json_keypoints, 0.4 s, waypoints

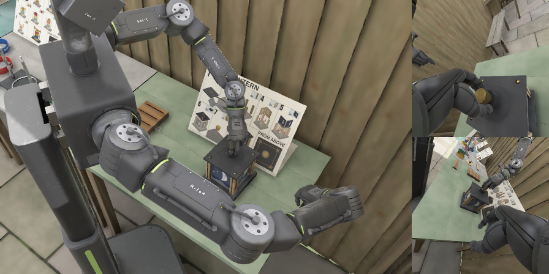R 504 -361 1055, 0 0 -100, -3 100 0, 18, tips 12 17 105, 13 61 105, 5 36 62, -8 33 55, -18 33 50. L 451 -26 990, 0 2 -100, 32 95 2, 35, tips 14 -15 105, 20 -63 106, 5 -63 105, -8 -35 49, -19 -34 45. Base. Camera 18 -744 2020, 27 59 -76, 91 -41 1
{"right": {"points": [503.7, -361.4, 1174.5, 504.4, -380.2, 1054.4, 503.2, -341.7, 1054.6], "thumb": [12.5, 17.4, 104.6], "index": [12.8, 60.9, 105.2], "middle": [5.5, 36.2, 62.4], "ring": [-8.4, 33.3, 54.9], "little": [-18.1, 33.0, 50.2]}, "left": {"points": [451.2, -28.9, 1110.3, 460.3, -0.2, 990.8, 442.6, -52.8, 989.8], "thumb": [13.7, -15.2, 104.6], "index": [20.2, -63.3, 105.6], "middle": [4.9, -63.2, 105.3], "ring": [-8.1, -35.2, 49.4], "little": [-18.6, -34.2, 44.7]}, "base": [0.0, 0.0, 0.000]}

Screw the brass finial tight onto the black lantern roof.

{"right": {"points": [503.4, -362.8, 1174.1, 504.1, -381.5, 1054.0, 503.0, -343.2, 1054.1], "thumb": [12.6, 17.3, 104.6], "index": [12.7, 61.0, 105.3], "middle": [5.4, 36.2, 62.0], "little": [-17.9, 33.0, 50.3]}, "left": {"points": [451.4, -28.4, 1113.1, 443.9, -1.0, 993.2, 457.3, -55.8, 993.1], "thumb": [12.6, -15.2, 104.6], "index": [20.2, -63.5, 105.6], "middle": [4.9, -63.6, 105.4], "ring": [-8.1, -33.6, 54.8], "little": [-18.1, -33.3, 48.3]}}
